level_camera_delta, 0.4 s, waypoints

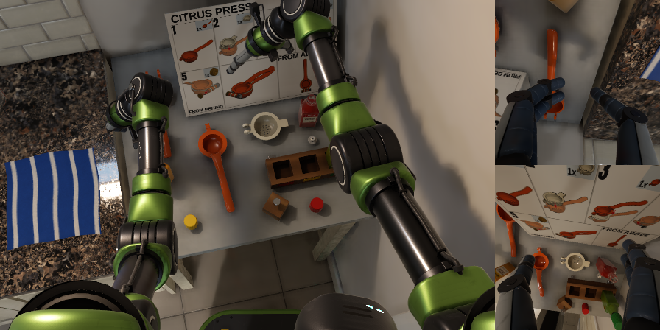R 30 1108 657, -9 97 21, 90 -1 43, 126, tips 0 -75 146, 12 74 147, -12 74 147. L -283 1243 541, -5 98 18, -96 0 -27, 38, tips 0 28 146, 12 -27 146, -12 -27 146. Base. Camera 1347, 0 94 33, 100 0 0

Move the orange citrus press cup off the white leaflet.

R500499498 L500499497500500500501t500500500i500500500m500500500 B540491469
